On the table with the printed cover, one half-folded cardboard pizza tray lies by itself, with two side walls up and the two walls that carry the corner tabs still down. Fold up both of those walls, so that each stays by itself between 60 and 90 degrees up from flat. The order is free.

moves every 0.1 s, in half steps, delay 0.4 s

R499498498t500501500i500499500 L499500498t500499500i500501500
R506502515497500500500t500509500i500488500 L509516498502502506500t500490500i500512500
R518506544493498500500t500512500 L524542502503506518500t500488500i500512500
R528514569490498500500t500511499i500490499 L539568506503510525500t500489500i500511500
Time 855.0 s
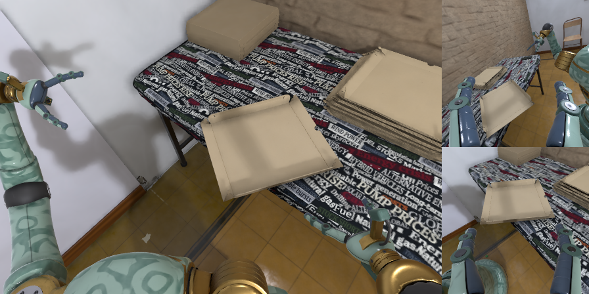C554 R533602289483550585598500519083t500451596i500549597e548638230 L422573336597507479478537410083t500550596i500451597e371624315

R533526582490500500500t500508499i500490499 L552584509503510525500t500495501i500506501
R534536587490500500500t500507500i500489500 L557590510503510525500t500482500i500529497
R534542587490498500500t500506500i500488500 L562590509505510526500t500501499i500501499
R534548584489498498500t500505500i500495500e517480537 L563588508505510526500t500503499i500496499
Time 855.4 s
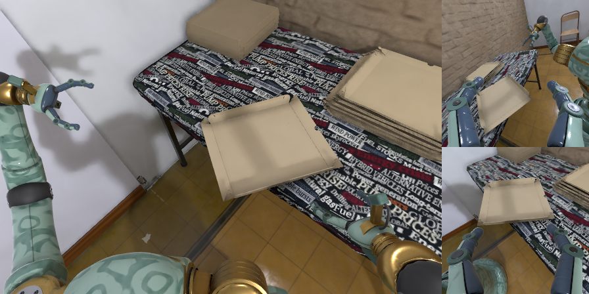C554 R536603296482553583598501520067t500460597i500538597e549637231 L426579337596516476472536411067t500539597i500462597e372625315

R533552582489498498500t500505500i500495500 L564586510505510526500t500507499
R531556579490500500500t500507500i500497500 L566586511503510528500
R531558576490500500500t500501500i500492499 L567584510502510526500
R530560575490498500500t500517496i500472489 L568584512503510525500
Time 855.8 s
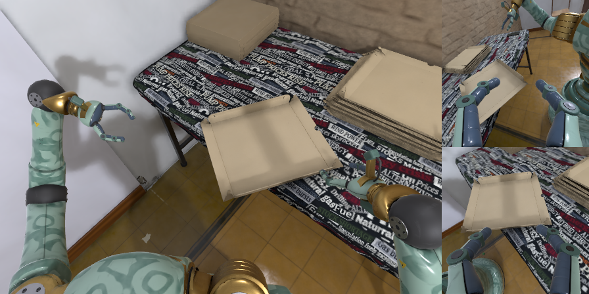C554 R544611315481560578598503521047t500469596i500526597e553631236 L439599339589534470459532415045t500531597i500475597e377631317

R529562576490498500500t500508499i500490498 L568584512505510526500
R529566573489500498500t500500501i500507502 L568584512505510526500
R527568570489500498500 L567584510505510526500
R527570567490498500500t500495501 L567584510503510525500
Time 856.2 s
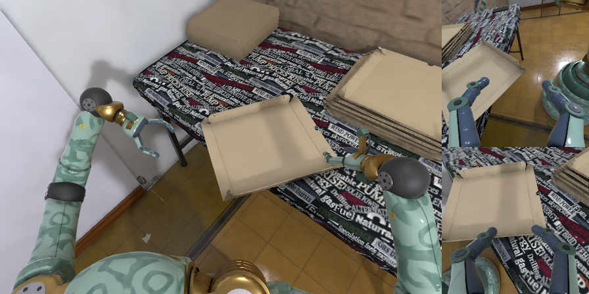C554 R551624332481566573597505522035t500474596i500520596e556627244 L453618341578551464447524419058t500535596i500466597e385635320

R526572565490498500500 L564586510505510524500
R519566553490498500500i500502500 L553576508505508524500
R513552538492500499500 L536560506504506522500
R507530520494500499500 L520536500502506513500
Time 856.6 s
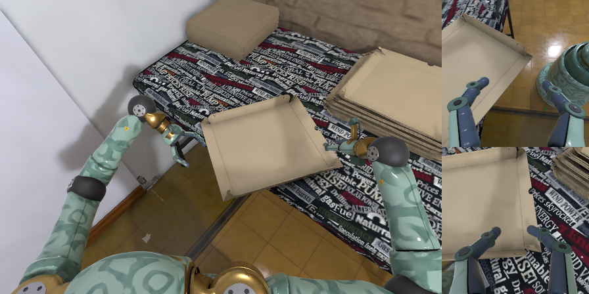C554 R557639348480572567597506522031t500478597i500520597e558622256 L468637344563566460436515424058t500535596i500466597e398636323

R502510506
L500500497501500502500
hold
hold
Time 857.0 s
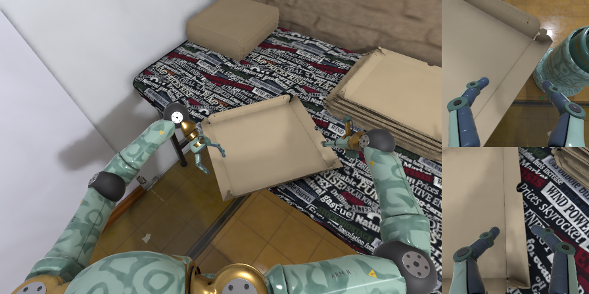C554 R562653359479576561597508523034t500477596i500522597e558620269 L478653346549577458430506429058t500535596i500466597e411636323

hold
hold
R495494496 L496496495
hold
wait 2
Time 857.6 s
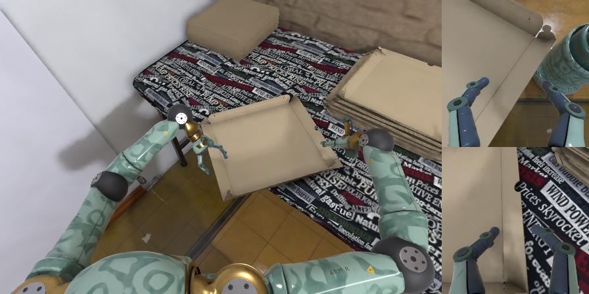C554 R562654359479577561597508523034t500477596i500523597e558620271 L479653346547578459430505429058t500535596i500466597e412636323

R499520498 L499520498
R500542500 L499542498
R497540500 L500540500
R493524498 L503526500
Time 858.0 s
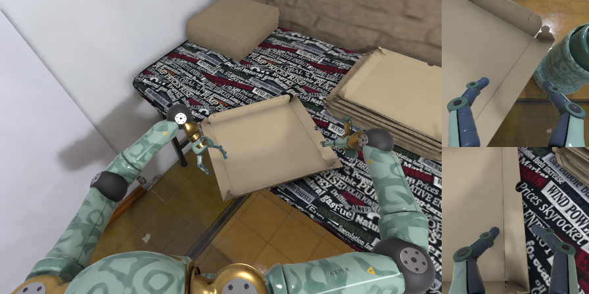C554 R562653359479577561597508523034t500477596i500523597e558620270 L479653346548578459430505429058t500535596i500466597e412636323

R486510495 L510512500
R481502494 L514502502
R478498494502494496500 L517498503498496501500
R479496495504488492500 L517498500495492504500
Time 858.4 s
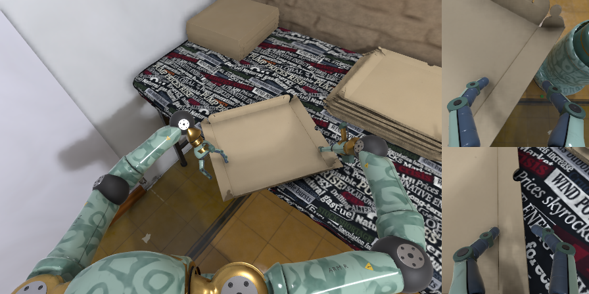C554 R562661359479577561597508523034t500477596i500523597e558620271 L479660346548578458430505429058t500535596i500466597e412639322

R486500498505480484500 L515500497490484507500
R491502502508472477500 L511502494486478511500
R492500503508470477500t500501500 L505500494486478511500t500497500
R495500504508472477500t500501500 L504500495488480511500
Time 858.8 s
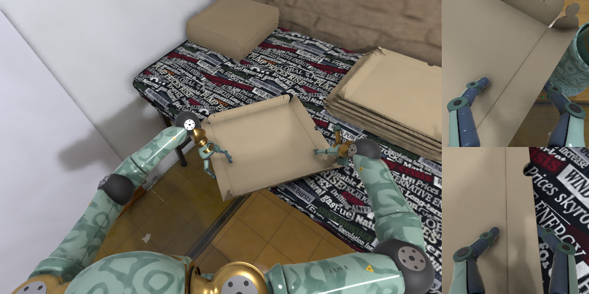C554 R558662358479577561596506526035t500477596i500523597e558621270 L482662347548578459431504428059t500536596i500466597e416638322

R495500504508472477500 L504500495490482510500t500496500
R495500504508472477500 L502500496490484510500
R495500504508470477500 L502500496490484510500t500497501
R495498504507470475500 L502500496488484511500
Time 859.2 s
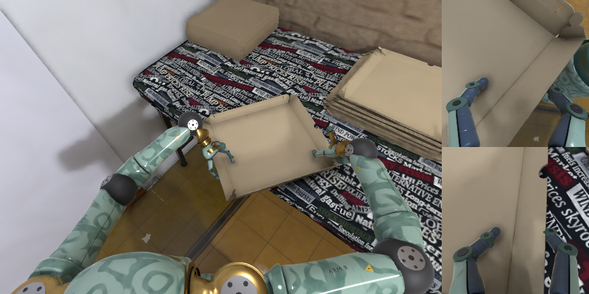C554 R557661359479576561589490544036t500479596i500526597e558620270 L485661347548577458442493419061t500537596i500465597e418638322

R494498502508472474500 L503500498488484511500
R494498502509472476500 L503500498488482511500
R494498502508472477500 L502500496488482511500t500499500i500499501
R492498503508472477500 L501500494490484510500
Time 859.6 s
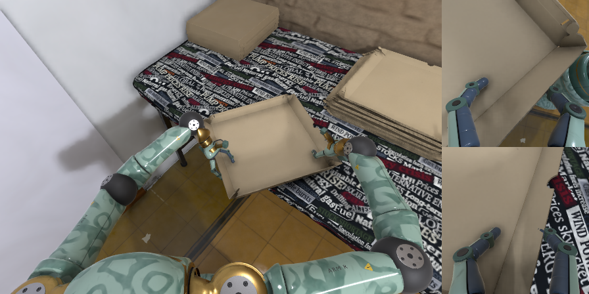C554 R556661360478576561578476558035t500479596i500525597e558620271 L485661346549577459451485414058t500535596i500465596e418637322

R491498502507476480500 L501500494492486509500i500498501
R493498500505480484500 L502500496490488507500t500501500
R494500499503488490500
R497500500502496496500 Lt500501500i500498500
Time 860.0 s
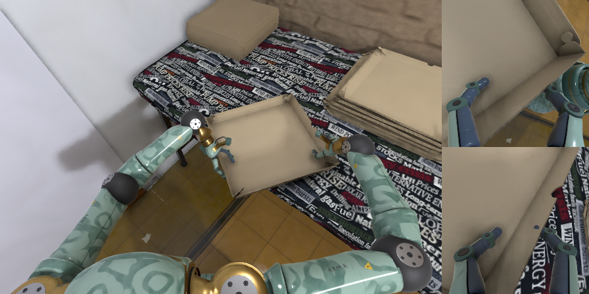C554 R555660361478576561556459572033t500480595i500525597e558620271 L487660346548577459464475410056t500533597i500466597e419637322

Rt500497501 Lt500501500
R497500500 Li500497500
R497500500500502500500i500499500 L496504495500502500500t500506500i500491500
R502498499497512510500t500491503i500505501 L492504496506512495500t500517499i500480499
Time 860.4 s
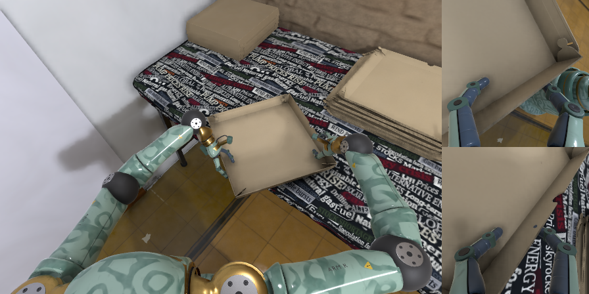C554 R554660361479577561544452576032t500481595i500524597e558620272 L487659346548577459471470409057t500534597i500466597e420636322

R503494498493522518500t500479503i500517501 L489500498513522491500t500517498i500478497
R508484497493528520500t500471501i500524500 L486492498515528487500t500511498i500476494
R512472496492528523500t500473499i500520499 L482478499517528485500t500501500i500482492
R514448489492528523500t500476494i500511498 L478450497518528484500t500498501i500500499
R514426482492530523500t500491496 L475430496518528484500i500506502
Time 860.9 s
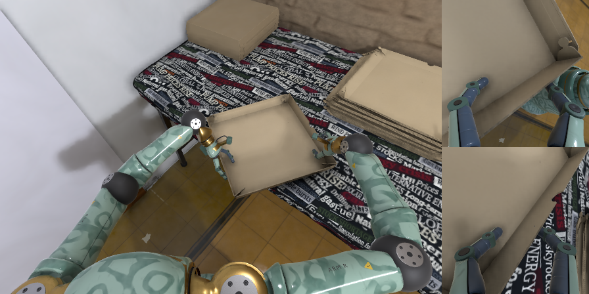C554 R554659361479576561548454575033t500480596i500525597e558620272 L487659346548577459467473410066t500542597i500465598e419636322

R515422467493528520500t500499499 L471424494515526487500i500507503
R517428455494524519500t500503501 L465428493512520489500
R517442453495520516500 L467442492508512494500i500502501
R514458458495516514500 L472458493
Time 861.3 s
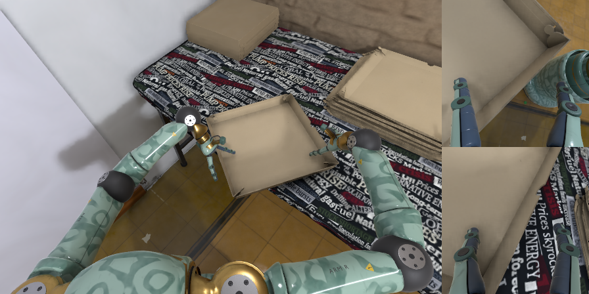C554 R557653360479576561568467565083t500450597i500548597e558620271 L483654346548577459447488416083t500551596i500443594e416635323

R507478472 L484478495
L492492496
hold
hold
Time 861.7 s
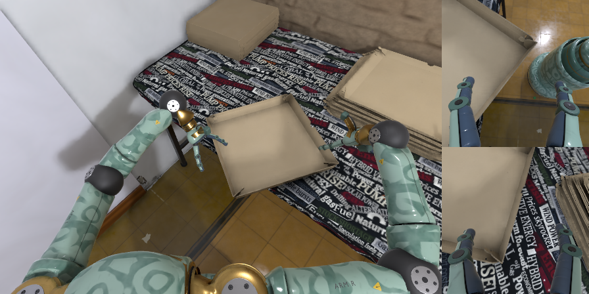C554 R561638352479576561583481552083t500450596i500549597e559619265 L477640345548577459435500424083t500550596i500450597e411629324

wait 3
L498500497
hold
hold
R499498498500502500500
hold
hold
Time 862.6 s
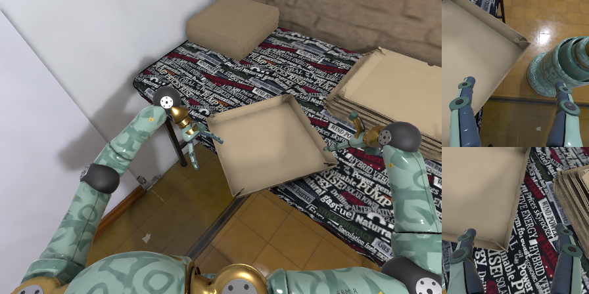C554 R562636349478576561585485550083t500450596i500549597e559619262 L475637345548577459434500425083t500550596i500451597e410628325

hold
hold
hold
hold
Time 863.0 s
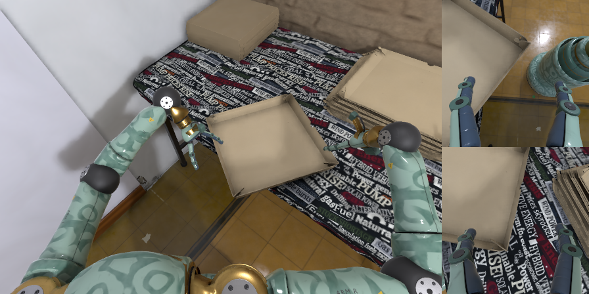C554 R562636349479576561586485549083t500450596i500549597e559619262 L475637345548577459434500424083t500550596i500451597e410628325

hold
hold
hold
hold
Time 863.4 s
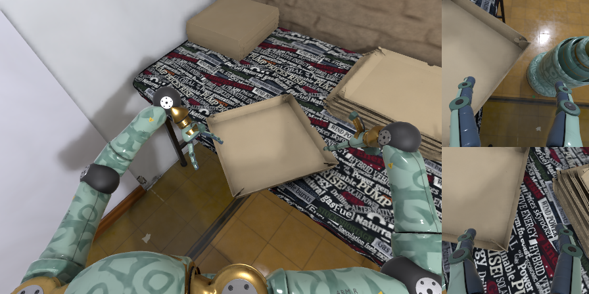C554 R562636349479576561586485549083t500450596i500549597e559619262 L475637345548577459434500424083t500550596i500451597e410628325

hold
hold
hold
hold
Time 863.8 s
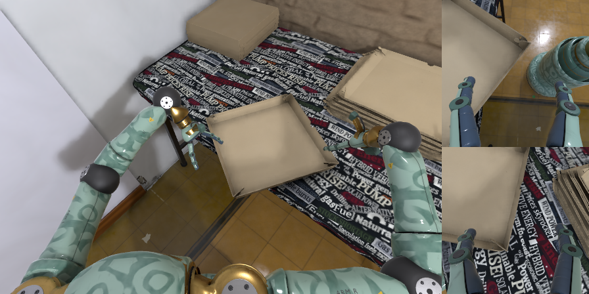C554 R562636349479576561586485549083t500450596i500549597e559619262 L475637345548577459434500424083t500550596i500451597e410628325

done
